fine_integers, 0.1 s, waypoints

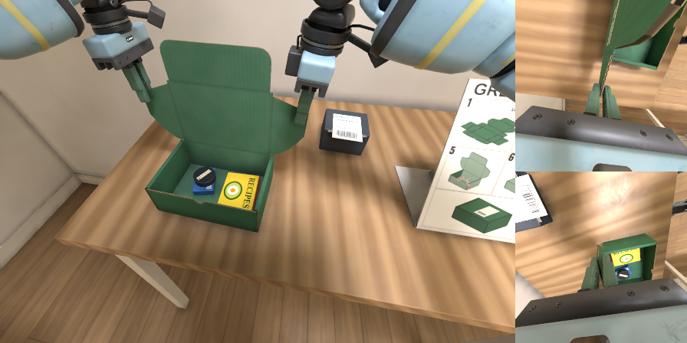R 562 -79 1060, 3 9 -100, -97 22 -1, 9. L 639 246 1061, -3 -10 -99, -97 24 0, 7. Base. Head 1 47. Camera 198 1 1298, 68 1 -74, 1 -100 0
56232,-7872,106014,-19072,23895,823,866,63924,24643,106060,18898,-24020,947,733,0,0,0,98,8283

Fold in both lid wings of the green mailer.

56240,-7929,105994,-19020,24003,874,23,63831,24603,106170,18805,-24035,986,36,15,-18,-1,251,8366
